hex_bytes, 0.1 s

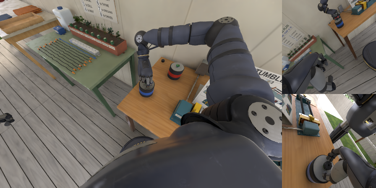R 38 447 367, 0 100 0, 19 0 -98, 41, tips 15 18 124, 24 74 125, 6 75 125, -10 40 66, -21 39 59. L -508 365 67, 0 100 0, -57 0 -82, 21, tips 17 -22 106, 17 -73 107, 6 -43 74, -10 -40 66, -22 -39 59. Base. Camera 1405, 0 85 52, 100 0 0

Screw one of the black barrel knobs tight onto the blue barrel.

7FA7FF7F3800800800AA9800800800800800800800800800800800800800800800800800800800800800C67800800800800800800800800800800800800800800800800800800
